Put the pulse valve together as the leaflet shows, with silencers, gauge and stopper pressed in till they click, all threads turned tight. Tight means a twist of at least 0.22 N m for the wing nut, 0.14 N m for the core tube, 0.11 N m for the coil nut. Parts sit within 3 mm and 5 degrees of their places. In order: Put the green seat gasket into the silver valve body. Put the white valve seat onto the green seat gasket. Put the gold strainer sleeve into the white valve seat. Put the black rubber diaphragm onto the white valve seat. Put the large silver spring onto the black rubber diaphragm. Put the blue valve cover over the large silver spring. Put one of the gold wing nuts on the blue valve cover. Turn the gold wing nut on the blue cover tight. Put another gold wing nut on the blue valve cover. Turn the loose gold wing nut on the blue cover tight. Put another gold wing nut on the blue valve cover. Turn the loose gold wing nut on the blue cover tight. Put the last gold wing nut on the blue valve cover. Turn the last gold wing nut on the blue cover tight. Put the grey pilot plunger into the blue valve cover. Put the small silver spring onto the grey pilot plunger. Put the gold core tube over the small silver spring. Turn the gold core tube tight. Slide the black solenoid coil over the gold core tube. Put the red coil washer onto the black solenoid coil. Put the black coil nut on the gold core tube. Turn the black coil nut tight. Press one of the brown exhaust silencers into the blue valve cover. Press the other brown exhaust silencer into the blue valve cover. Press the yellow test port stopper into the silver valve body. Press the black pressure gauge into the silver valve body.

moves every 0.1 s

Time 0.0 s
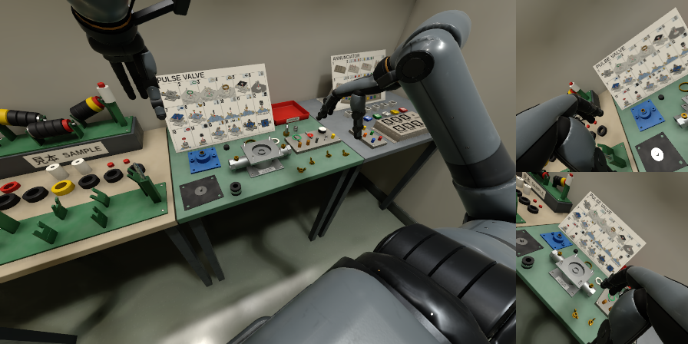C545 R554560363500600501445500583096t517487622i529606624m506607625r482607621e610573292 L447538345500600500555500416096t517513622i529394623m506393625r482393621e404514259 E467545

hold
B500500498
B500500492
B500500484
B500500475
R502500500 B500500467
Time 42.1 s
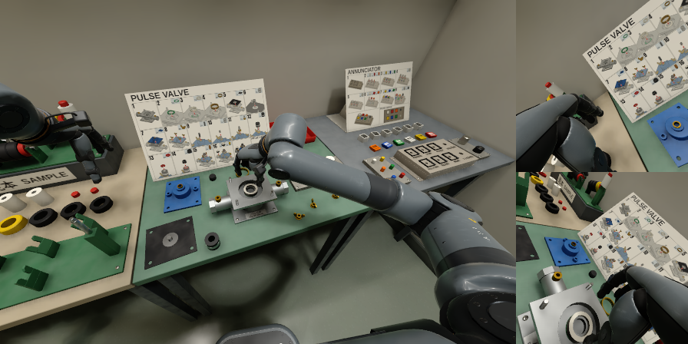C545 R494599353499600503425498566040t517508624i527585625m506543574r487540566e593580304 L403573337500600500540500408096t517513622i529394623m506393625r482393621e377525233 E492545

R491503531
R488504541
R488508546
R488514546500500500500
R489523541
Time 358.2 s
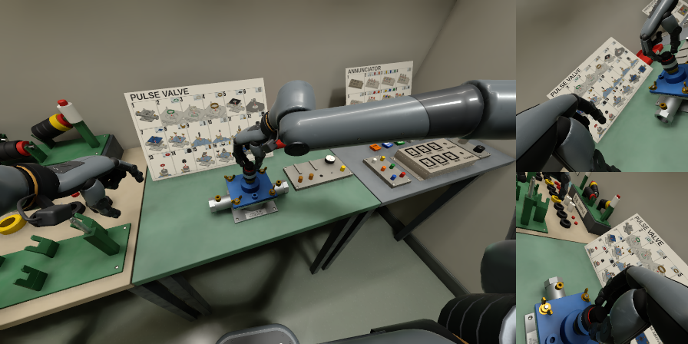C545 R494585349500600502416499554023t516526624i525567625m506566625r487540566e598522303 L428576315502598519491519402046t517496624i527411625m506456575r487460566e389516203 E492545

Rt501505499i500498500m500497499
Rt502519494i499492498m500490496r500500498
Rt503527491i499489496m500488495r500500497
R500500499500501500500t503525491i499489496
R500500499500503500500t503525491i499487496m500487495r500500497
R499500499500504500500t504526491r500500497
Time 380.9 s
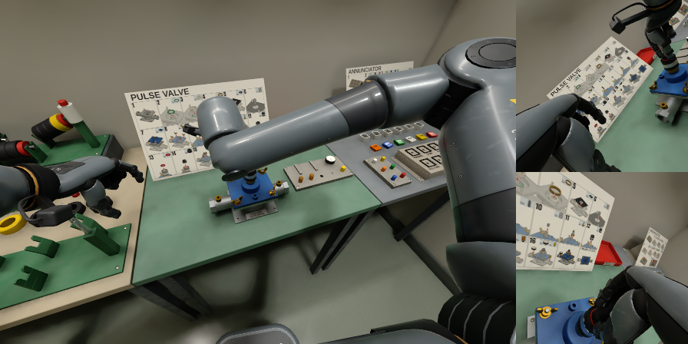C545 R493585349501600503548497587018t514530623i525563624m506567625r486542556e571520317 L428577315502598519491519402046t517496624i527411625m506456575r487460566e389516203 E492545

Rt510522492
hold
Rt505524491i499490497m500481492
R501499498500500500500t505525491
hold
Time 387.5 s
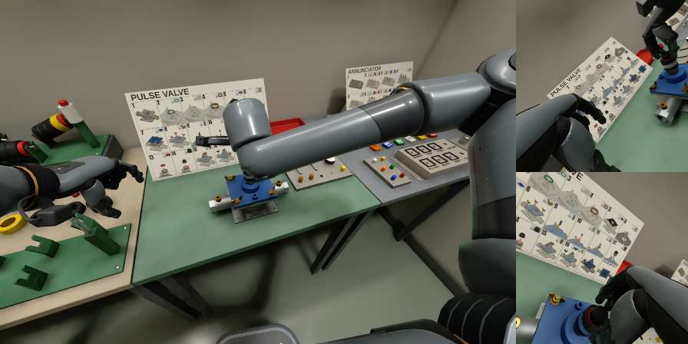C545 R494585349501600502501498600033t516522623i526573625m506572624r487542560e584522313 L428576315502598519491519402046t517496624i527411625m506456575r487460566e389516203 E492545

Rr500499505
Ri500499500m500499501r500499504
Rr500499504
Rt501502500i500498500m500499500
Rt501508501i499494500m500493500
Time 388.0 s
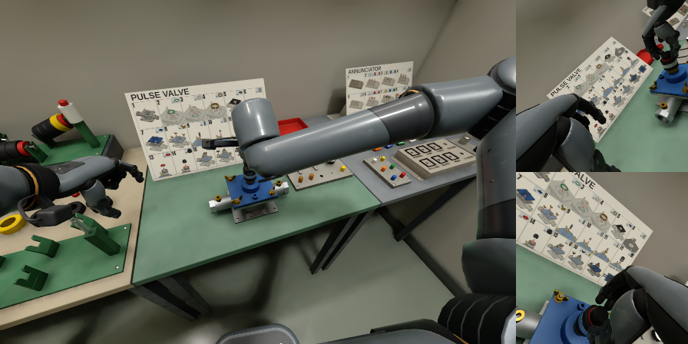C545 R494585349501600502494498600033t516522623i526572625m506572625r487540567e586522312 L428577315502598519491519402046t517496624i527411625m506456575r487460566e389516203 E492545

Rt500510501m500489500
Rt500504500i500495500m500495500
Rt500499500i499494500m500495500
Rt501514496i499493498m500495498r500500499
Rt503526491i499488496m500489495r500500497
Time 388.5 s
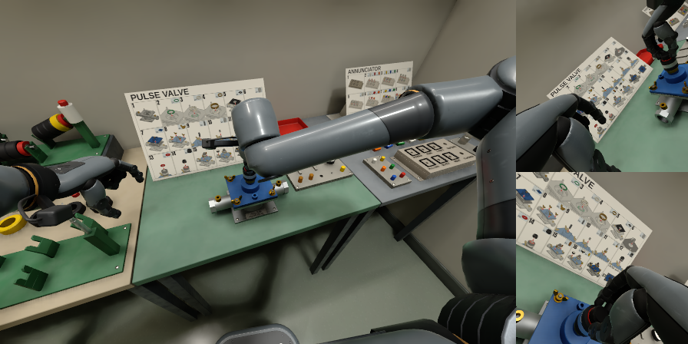C545 R494585349501600502495498600021t517527624i525565625m506564625r487540567e586522312 L428576315502598519491519402046t517496624i527411625m506456575r487460566e389516203 E492545

Rt504532488i499487495m500488494
R500499500t504530489r500500497
Ri499486495m500486494r500500497
Rt504530489r500500497
Rr500500497
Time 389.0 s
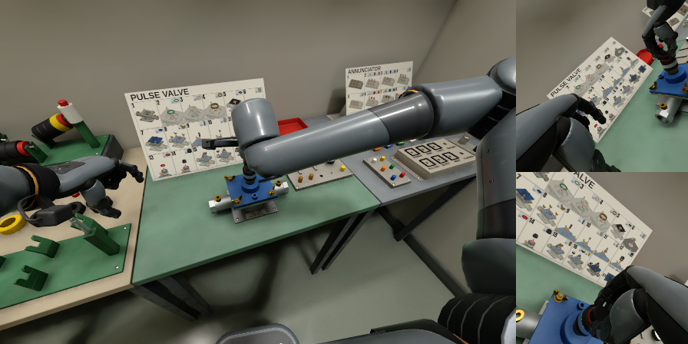C545 R494585349501600502495498600019t517529624i525565624m506564625r487540562e585522312 L428576315502598519491519402046t517496624i527411625m506456575r487460566e389516203 E492545

Rt503529489i499486496m500487494r500500497
R500499500500501500500
R500499500500502500500t503527490i499487496r500501497
R500499501500503500500m500489495
R500499501500505500500t504525491i499487496
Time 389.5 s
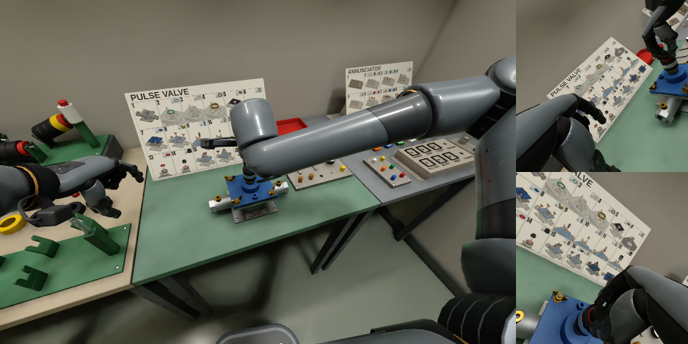C545 R494585349501600502497498600019t516529624i525565625m506564624r487541558e585522313 L428576315502598519491519402046t517496624i527411625m506456575r487460566e389516203 E492545

R500499500500508500500i499488496r500501499
R500499500500512501500t504524492m500490496e490495503
R500499500500514501500r500501499
R500499500500515500500i499489497
R501499500500515500500
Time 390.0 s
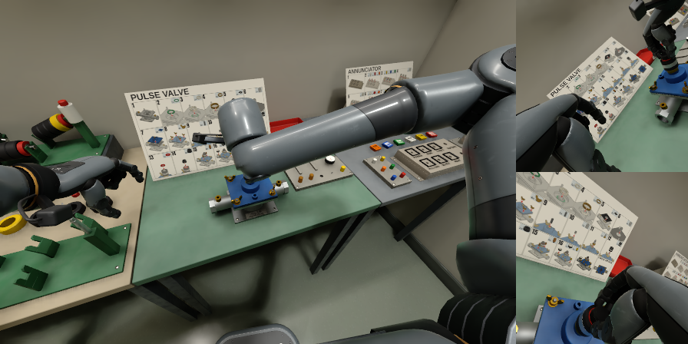C545 R494585349500600502519498598018t513529623i525564624m506564624r486542556e579521315 L428576315502598519491519402046t517496624i527411625m506456575r487460566e389516203 E492545

R501499499500515500500
R501499499500515500500
R501499499500515500500t510523492
R501499499500515500500
R502499498500515500500t512522493i499492497
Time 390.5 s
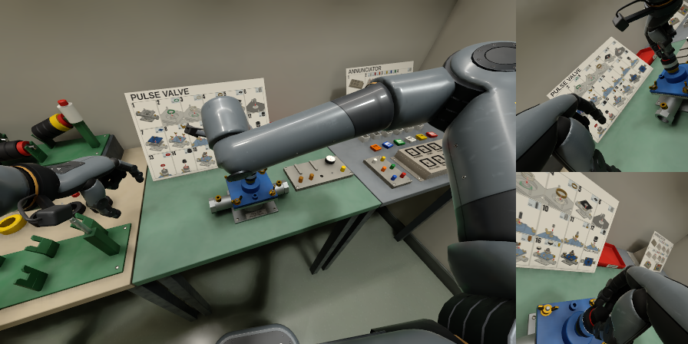C545 R494585349500600502544498590018t511530623i525564624m506566625r486543556e573521317 L428576315502598519491519402046t517496624i527411625m506456575r487460566e389516203 E492545

R502499498500510500500
Rt513522493i499491497
Rt511522493i499488497
Rt510523492i499487496
Rt507518494i499490497m500494497
R499499500500500500500t502506499i500497499m500498499
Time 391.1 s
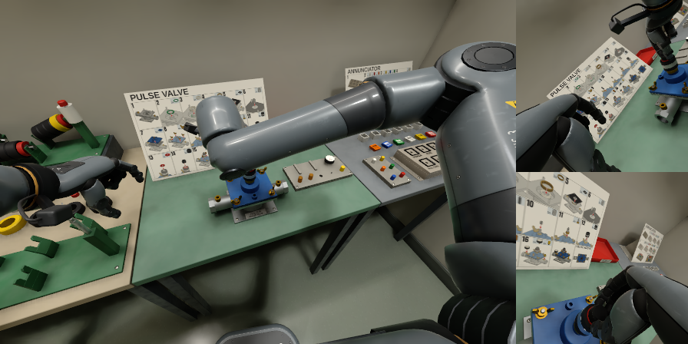C545 R494585349501600502551498586018t515530623i525566625m506562624r486543556e571521318 L428576315502598519491519402046t517496624i527411625m506456575r487460566e388516203 E492545

R499499500500498500500t500499500i500501500m500501500
R499499500500496500500t500499500i500501500m500501500
R499500500500493500500t501498500i500502500m500502500e506496497
R500500500500482500500t501498500i500502500m500502500
R500500500499471499500t501494500i501505500m500506500r500499502
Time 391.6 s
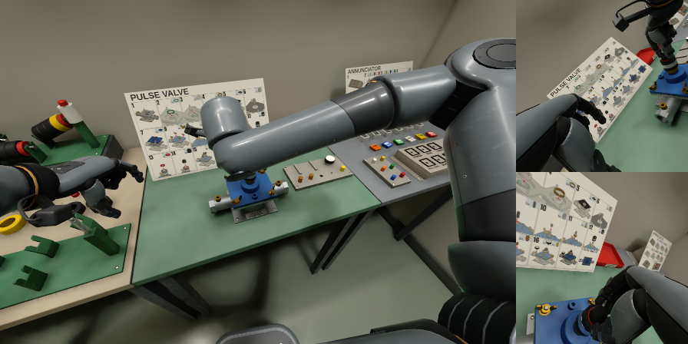C545 R494585349501600503537497593024t514527624i525569625m506566624r486543556e574521316 L428576315502598519491519402046t517496624i527411625m506456575r487460566e389516203 E492545

R500500501499465499500t502494500i501505500m500508500r500499505
R501500501500467500500i500503500r500498507
R501500500500479500500i500500499m500503500r500498506
Rt501500500i500499500r500499505
Rm500499500
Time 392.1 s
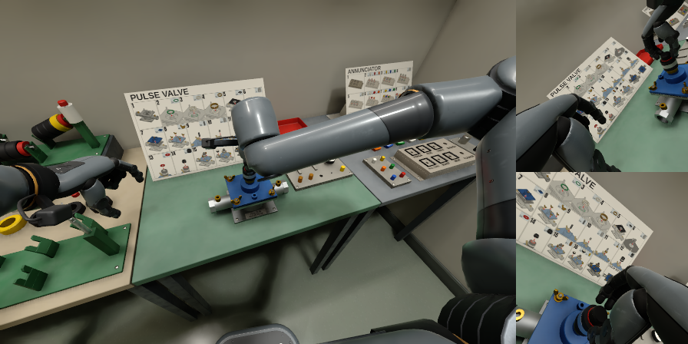C545 R494585349501600502494498600035t516521623i526572624m506573624r487540564e585523312 L428576315502598519491519402046t517496624i527411625m506456575r487460566e388516203 E492545

Rr500500502
Rt500503500i500498500m500498500r500500502
Rt500508500i499492500m500492500r500500501
Rt500502500i500497500m500497500
Rt501510498i500495499m500496499r500500499
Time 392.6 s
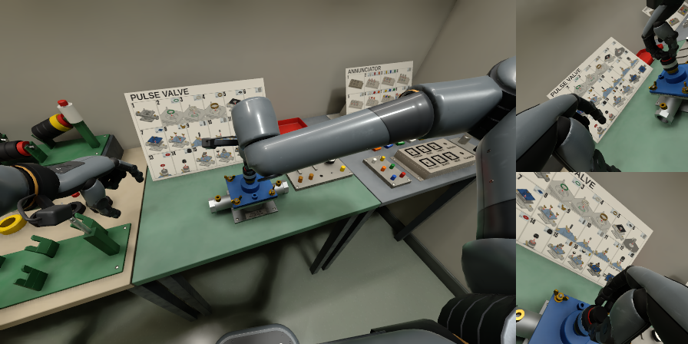C545 R494585349501600502494498600025t517526624i525567625m506567625r487540567e585523312 L428576315502598519491519402046t517496624i527411625m506456575r487460566e388516203 E492545

R500500500t502522493i499490497m500491496r500500497
Rt504534486i499483494m500484493
Rt504534486i499482494m500485494r500500497
Ri499482494r500500497
Rt505533486r500500497
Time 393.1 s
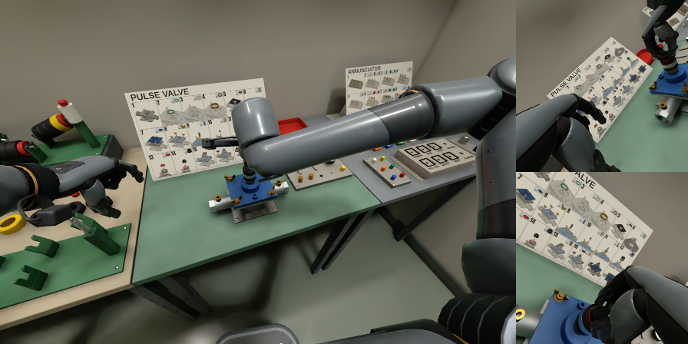C545 R494585349501600502494498600019t516530623i525566624m506564623r487540563e586523312 L428576315502598519491519402046t517496624i527411625m506456575r487460566e389516204 E492545

Rr500500497
Rr500500497
R500499501500501500500
R500499501500502500500r500501498
R500499501500503500500e498495500
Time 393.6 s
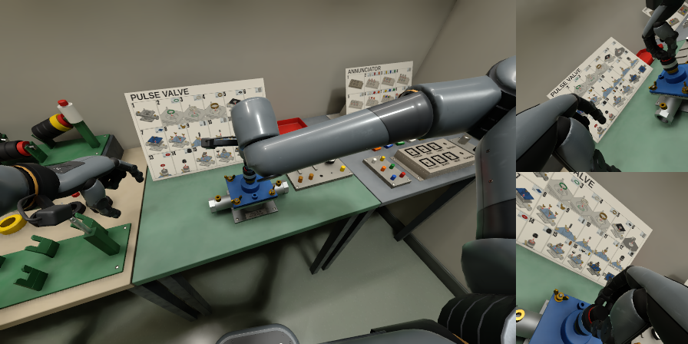C545 R494585349501600502496498600019t516530623i525566624m506564623r487540559e585523313 L428576315502598519491519402046t517496624i527411625m506456575r487460566e389516204 E492545

R500499501501505500500
R500499500501509500500r500501499
R501500500500512500500
R501500500500514500500
R501499500500515500500t507533486m500486494r500501499
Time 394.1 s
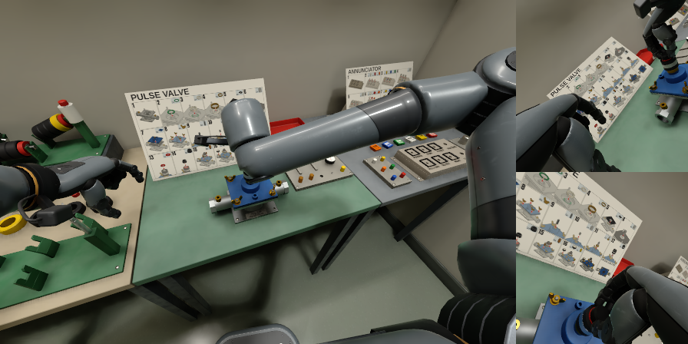C545 R494585349501600502513498599018t514530623i525565624m506565623r487542557e581522314 L428577315502598519491519402046t517496624i527411625m506456575r487460566e389516203 E492545

R501499500500515501500
R501499500500515501500
R502499499500515500500t511531487i499485495
R502499499500516500500
R502499499500516500500e486496503
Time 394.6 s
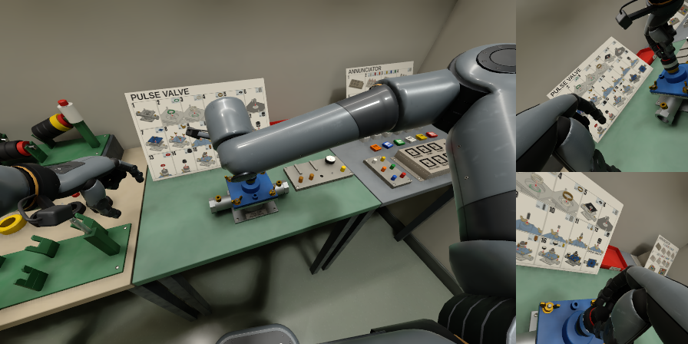C545 R494585349500600502539498592018t511530622i525564624m506565624r486543556e574522316 L428577315502598519491519402046t517496624i527411625m506456575r487460566e389516203 E492545

R502499498500515500500t513530488i499487495m500486494
Rt514529488 L502499499
R502499498500504499500 L501499499
R501499499500502500500t515529489m500487495
R499499500t512529488i498483495m500490496
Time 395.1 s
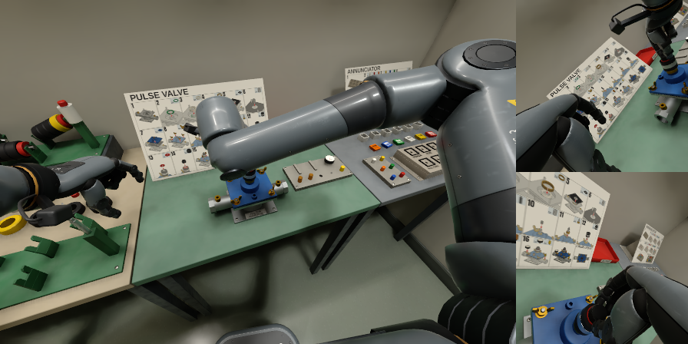C545 R494585349501600502550498586017t514531622i525566624m506562623r486543556e570521318 L428576315502598519491519402046t517496624i527411625m506456575r487460566e388516204 E492545

hold
hold
R499499501500500500500t506515495i499491497m500496498
R499499501500499500500t500499500i500500499m500499500
R499499501500496500500i500501500m500501500
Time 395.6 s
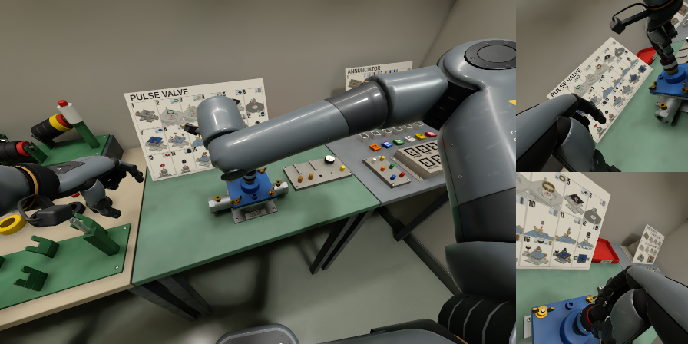C545 R494585349501600502549498587019t513529623i525567624m506563623r486543556e571521317 L428576315502598519491519402046t517496624i527411625m506456575r487460566e388516203 E492545

R499500500500492500500t501499500i500502500m500502500
R499500500500482500500t501499500i500502500m500502500
R499500500500471499500t501498500i500503500m500503500
R500500500499465499500t502493500i501506500m500507500r500499504
R500500500499467500500t503492501i500504501m500508501r500498506e529501487
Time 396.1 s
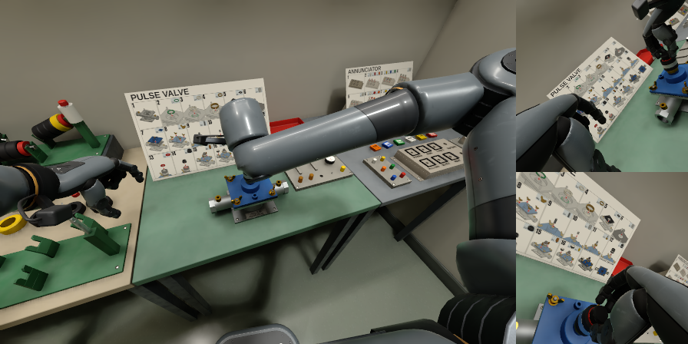C545 R494585349501600502506498600030t515524623i526572624m506569623r487542558e581522314 L428576315502598519491519402046t517496624i527411625m506456575r487460566e388516203 E492545

R500500500500480500500t502495501i500501500m500506501r500498508
R500499500m500502501
R500500500500499500500t500501500r500500504
Rm500499500r500500502
hold
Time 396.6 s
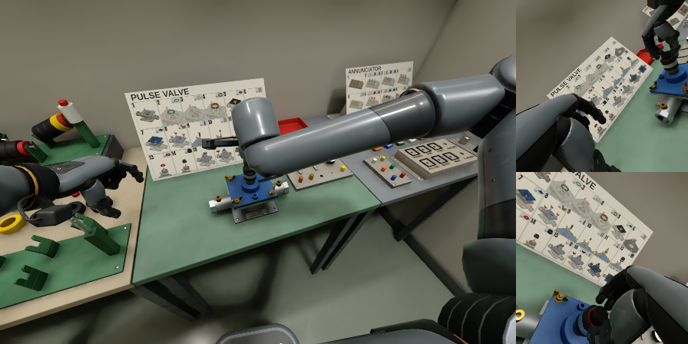C545 R494585349501600502494498600034t516521624i526572624m506572624r487540566e586522312 L428576315502598519491519402046t517496624i527411625m506456575r487460566e389516203 E492545

Rt500503500i500498500m500498500r500500501
R501500500t500509500i499493500m500492500
Rt500503500i500497500m500498500
Rt501510498i500496499m500496499r500500499
Rt502521493i499491497m500491496r500500497
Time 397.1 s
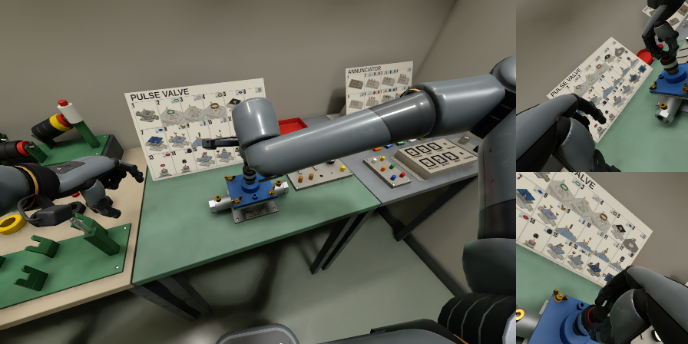C545 R494585349501600502494498600023t517528623i525567624m506567624r487540566e586522312 L428576315502598519491519402046t517496624i527411625m506456575r487460566e389516203 E492545

R501500500t504533486i499484495m500484493
Rt504533486i499483495m500486494r500500497
R500500501500501500500i499482495m500487495r500500497
R500499501500502500500r500500497
R500499501500504500500t506532486r500500497
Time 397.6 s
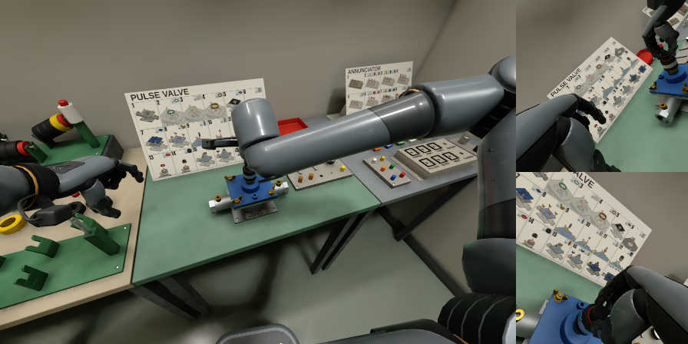C545 R494585349501600502496498600018t515530622i525566624m506564623r487541561e585522312 L428576315502598519491519402046t517496624i527411625m506456575r487460566e389516204 E492545

R500500501500505500500t506529488i499484495m500489495r500500497
R500500500500509500500t505524491i499487496m500491497
R500500500500513501500t506528489i499486495m500490496r500501497
R500500500500514500500t507531487i499484494m500488495
R501500500500514500500t508532486i499483494m500487494
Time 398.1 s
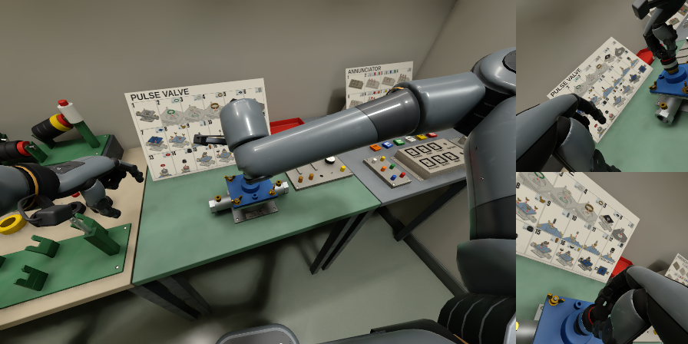C545 R494585349501600502515498599018t513530622i525566624m506564624r487541557e581522314 L428576315502598519491519402046t517496624i527411625m506456575r487460566e389516203 E492545

R501500500500515500500t509532486m500486494r500501499
R501500500500515500500
R501500500500515500500t510532486e486496504
R502500499500516500500
R503500499500516500500t513532486i499485495r500501500
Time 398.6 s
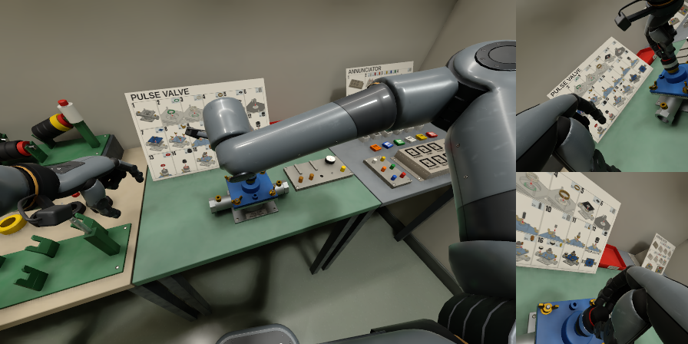C545 R494585349501600503541497591017t510531622i525564624m506565624r486542556e574521316 L428577315502598519491519402046t517496624i527411625m506456575r487460566e389516203 E492545

R503500499500515500500
Rt515531487i499486495
R500499499500504501500t513530488i499484495m500490496
Rt512529488m500492496
Rt511527489m500493497
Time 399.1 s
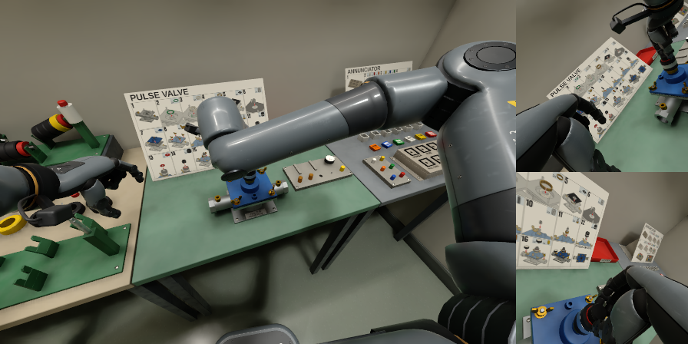C545 R495585349500600503551498586016t514531622i525567624m506561623r486543556e571521317 L428576315502598519491519402046t517496624i527411625m506456575r487460566e388516203 E492545

R498499501500500500500t509521493i499487496m500495498
R499500501500497500500t503507498i500496499m500498499
R499499501500494500500t500499500i500501500m500501500
R499498501499489500500t500499500
R499495500499484500500t500499500i500502500m500502500
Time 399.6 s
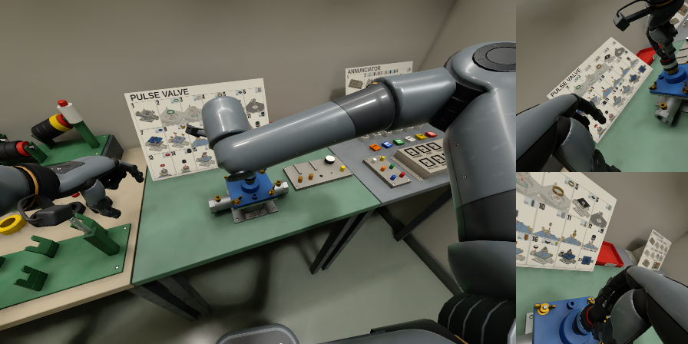C545 R495585349500600502540498592020t513528623i525568625m506563623r486543556e573521317 L428576315502598519491519402046t517496624i527411625m506456575r487460566e388516203 E492545

R499490500500481500500t501499500i500502500m500502500
R499487499500480500500t501494500i501506500m500506500r500499502e516494491
R499486499500480499500t502491501i501507500m500510501r500499505e518493490
R500487499500482499500t502492501i500505500r500499505
R501492500500489500500t502495501i500501500r500499505
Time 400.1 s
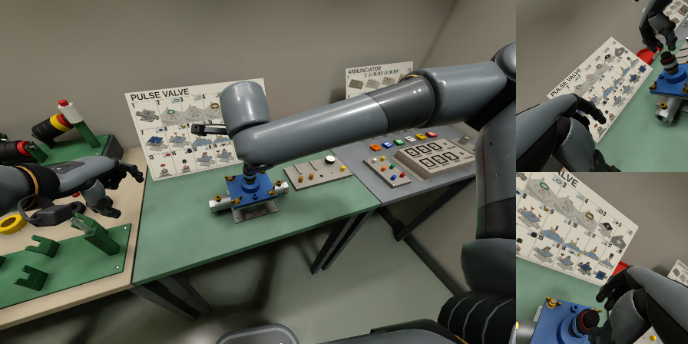C545 R494578349501600502506498600037t515520623i526575625m506573624r487542561e582519313 L428576315502598519491519402046t517496624i527411625m506456575r487460566e389516204 E492545

Rr500499505
R500500500t501499500r500499504
R499500500500500500500r500499503
R501500500500499500500t501504500i500498500m500498501r500499502
R508499503500496500500t501505499m500499500
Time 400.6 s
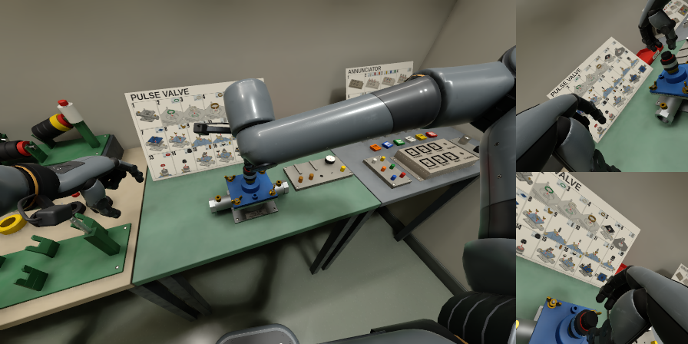C545 R495578349501600502503498600036t517521624i526574625m506573625r487540566e584519312 L428576315502598519491519402046t517496624i527411625m506456575r487460566e389516203 E492545

R517500507500493500500t501516497i499493499m500494498r500500498
R527509512499489500500t500501500i500499500m500499500r500501500
R533520515499486500500t501509498i500495499m500494499r500500499
R536528516500484500500t500494501i500501500m500501501r500500501
R536530516500484500500t500495501e533512476
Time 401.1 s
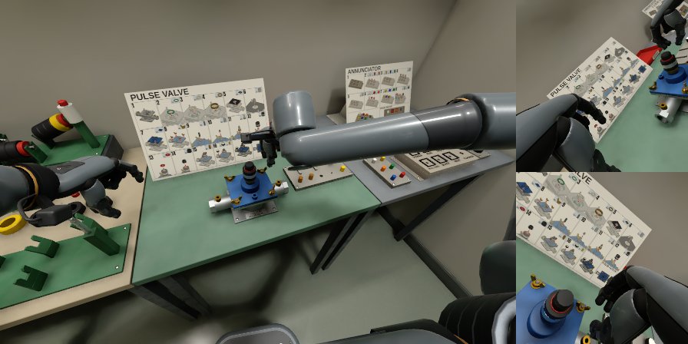C545 R510587356501600502479499598025t517528622i526569624m506569624r487540566e599525303 L428576315502598519491519402046t517496624i527411625m506456575r487460566e388516203 E492545

R536530516500484500500r500500501
R536529516500484500500i500501501
R537531516499484500500
R536530516499484500500
R534529516500484500500
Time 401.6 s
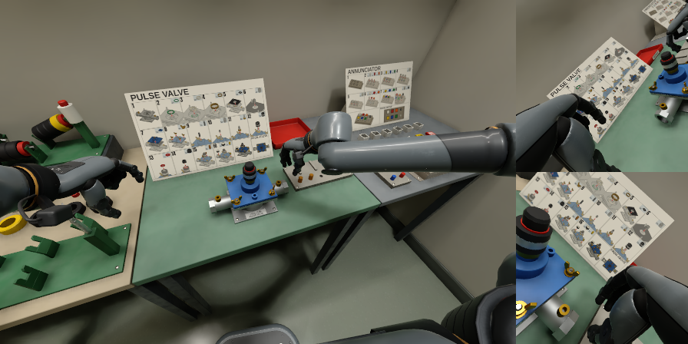C545 R529603365500600500451500587031t517523623i526571625m506571624r487540567e611530293 L428576315502598519491519402046t517496624i527411625m506456575r487460566e388516203 E492545

R532527515500485500500
R527522512500488500500
R520515509500491500500
R511509505
hold
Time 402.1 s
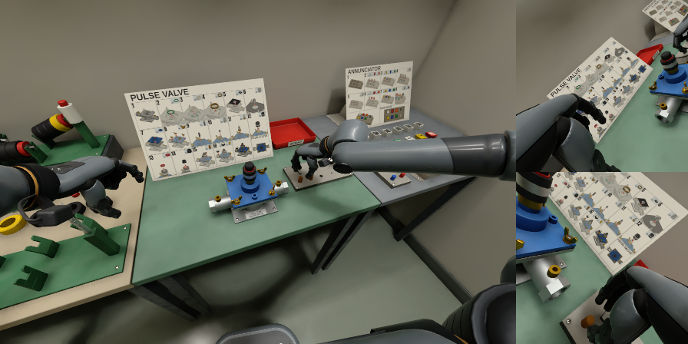C545 R540612370500600500438500578031t517523624i526571625m506571624r487540567e613532291 L428576315502598519491519402046t517496624i527411625m506456575r487460566e388516203 E492545

hold
hold
hold
R499505499500499500500
R498512499e498502504
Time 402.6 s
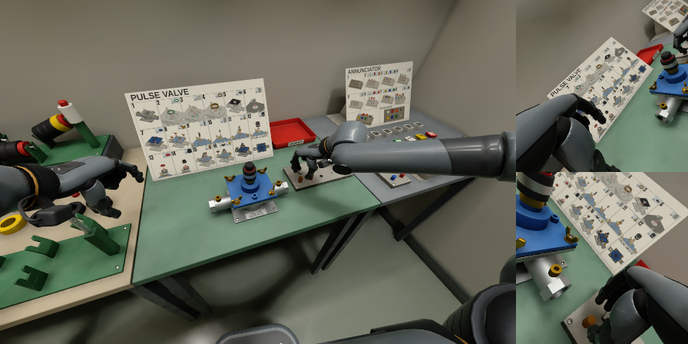C545 R539614370500600500437500578031t517523624i526571625m506571624r487540567e613532291 L428576315502598519491519402046t517496624i527411625m506456575r487460566e388516204 E492545

R499516499e497503505
R499516500
R500514500
R500510500
R500505500
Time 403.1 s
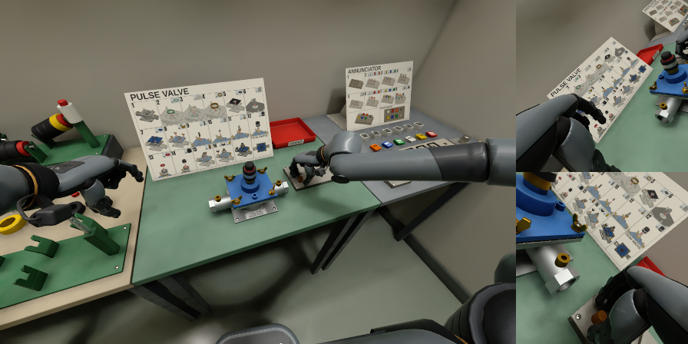C545 R539620370500600500437500578031t517523624i526571625m506571624r487540567e612534293 L428576315502598519491519402046t517496624i527411625m506456575r487460566e388516203 E492545

hold
hold
Rt500503500i500496500m500498500
Rt500505500i499494500m500496500
Rt500505500i499494500m500496500
Rt500504500i499494499m500496500
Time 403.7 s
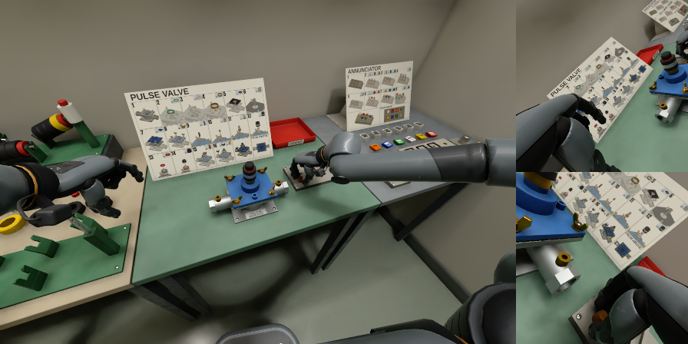C545 R539620370500600500437500578022t517527624i525565625m506567624r487540567e612535293 L428576315502598519491519402046t517496624i527411625m506456575r487460566e389516203 E492545

Rt500504500i499494499m500496500
Ri499494500m500496500
Rt500504500m500496500
Rt500504500i500497500m500496500
Rt500504500i500498500m500496500
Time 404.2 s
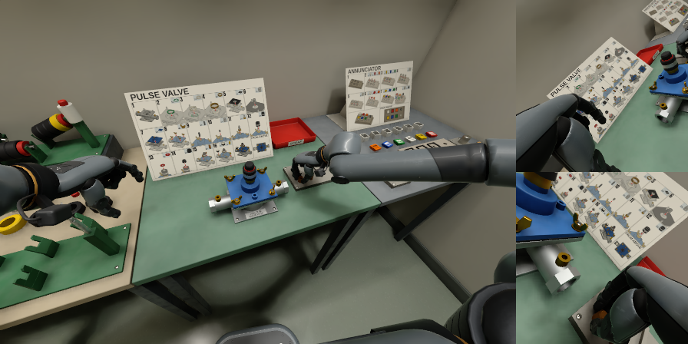C545 R539620370500600500437500578011t517532624i525558625m506561624r487540567e612535293 L428576315502598519491519402046t517496624i527411625m506456575r487460566e389516203 E492545

Rt500504500m500496500
Rt501511496i499494498m500495498r500500499
Rt502523491i499488495m500490495r500500497
Rt503526488i499486494m500488493
Rt502522490i499488495m500489494r500500497
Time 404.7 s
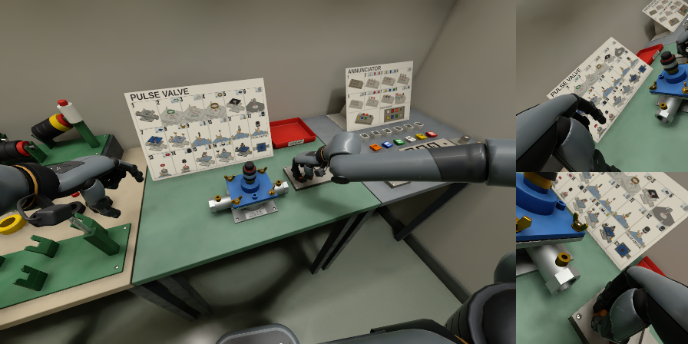C545 R539620370500600500437500578005t518536622i524556624m506560624r487540564e612535293 L428576315502598519491519402046t517496624i527411625m506456575r487460566e389516203 E492545

Rt502520492i499489496m500489495r500500497
Rt501515495i499491497m500491496r500500497
Rr500500497
Rt501515495r500500497
R500497500t501514495i499492497m500492496
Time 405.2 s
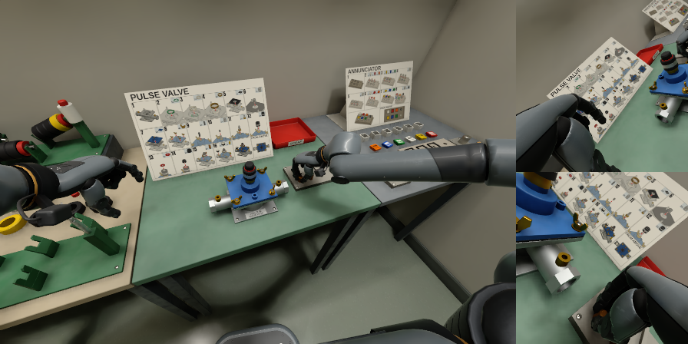C545 R539620370500600500437500578006t517535623i524556624m506560624r487540559e612535293 L428576315502598519491519402046t517496624i527411625m506456575r487460566e389516203 E492545

R500495500i499493498m500493497r500501497
R500493500t501513496
R500491500500499500500
R495483499500494501500r500501499
R489474498500488501500t501512496i500494497r500502499
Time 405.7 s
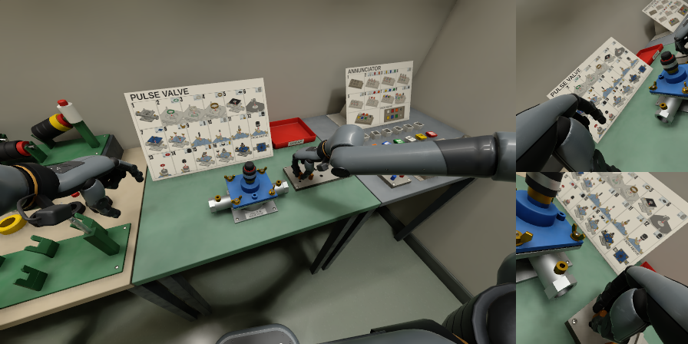C545 R537614370499600500432499574006t517535623i524556625m506560624r487542557e612532292 L428576315502598519491519402046t517496624i527411625m506456575r487460566e388516203 E492545

R484468498500485500500t501513496
R481467497500483500500t501512496
R476469496500481500500
R471473495500481501500t501513496
R467478494500481501500i499493498
